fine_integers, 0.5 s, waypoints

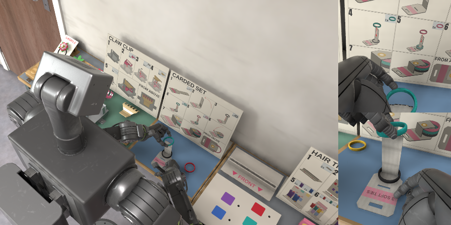R 382 -43 17, -10 54 -84, 99 1 -12, 38, tips 13 5 104, 13 74 105, 5 37 62, -8 34 55, -18 33 50. L 462 -1 102, 25 -68 -69, -91 -41 8, 27, tips 13 -11 104, 13 -65 105, 5 -37 58, -8 -35 51, -18 -34 46. Base. Camera -175 -412 1275, 51 33 -79, 62 -78 7
38176,-4346,1721,-18797,-18304,-4289,3835,1294,453,10434,1266,7400,10532,530,3695,6184,-799,3424,5499,-1788,3264,5008,46192,-147,10163,21316,-13278,8488,2709,1344,-1118,10423,1288,-6489,10525,537,-3686,5758,-798,-3504,5076,-1804,-3384,4622,0,0,0

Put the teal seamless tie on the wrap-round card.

38116,-4363,1438,-18824,-18244,-4173,3778,1300,496,10433,1145,7367,10528,531,3708,6157,-800,3425,5503,-1770,3265,5019,46183,-517,7695,22394,-14253,7520,1235,1301,-1672,10449,1268,-5978,10541,540,-3671,5721,-801,-3506,5082,-1783,-3384,4628,17,-4,0
